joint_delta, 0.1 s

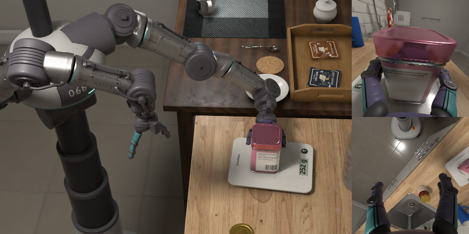R joints 136 -10 46 81 -27 -63 -35, 324 38 267, 0 0 -100, 0 100 0, 83, tips 0 -50 96, 8 49 97, -8 49 97. L joints 51 44 46 13 65 -87 -40, 392 358 86, 70 -70 -13, -71 -70 0, 81, tips 0 47 96, 8 -46 97, -8 -46 97. Torso joints 490. Camera 1081 -436 1251, -57 41 -71, 64 77 -6

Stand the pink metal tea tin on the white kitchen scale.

R501500500500500500500500 L527565510585464493468502t500503500i500497500m500497500
